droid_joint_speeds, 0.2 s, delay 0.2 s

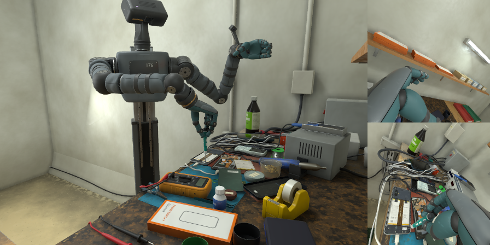R joints 79 -5 -82 57 113 -63 -57, 395 190 122, -5 12 -99, -33 93 13, 1, tips 14 38 124, 25 55 126, 6 53 124, -10 43 58, -21 41 53. L joints -27 48 87 132 88 -64 70, 322 388 411, 79 -56 -24, -61 -76 -23, 96, tips 15 12 123, 21 -106 124, 4 -106 125, -13 -107 122, -28 -104 102. Torso joints 688. Camera 1174 -46 342, -96 20 -22, 20 98 -1

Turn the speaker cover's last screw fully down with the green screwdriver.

[0.03, 0.02, 0.02, 0.02, 0.00, -0.02, 0.02, 1.00, -0.004, -0.013, 0.008, 0.000, 0.000, 0.000, 0.005, 0.005, 0.004, 0.000, 0.000, -0.007, 0.000, 0.000, 0.000, 0.00, 0.00, 0.00, 0.00, 0.00, 0.00, 0.00, 0.00, 0.000, 0.000, 0.000, 0.000, 0.000, 0.000, 0.000, 0.000, 0.000, 0.000, 0.000, 0.000, 0.000, 0.000, 0.000, 0.000]
